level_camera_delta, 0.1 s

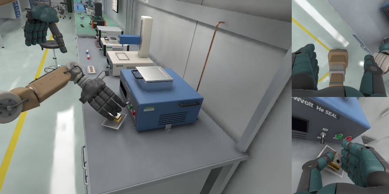R -92 505 689, 79 56 -25, 11 -54 -84, 24, tips 0 -36 182, 43 13 184, 14 13 184, -14 13 184, -43 13 184. L -457 285 890, 0 100 0, 90 0 -43, 156, tips 0 97 180, 43 -93 183, 14 -93 183, -14 -93 183, -43 -93 183. Camera 1388, 6 52 85, 99 -11 0

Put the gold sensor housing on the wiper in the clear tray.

R500512499500500500485t500513497i500496499m500496499r500496499l500495499 L500500500
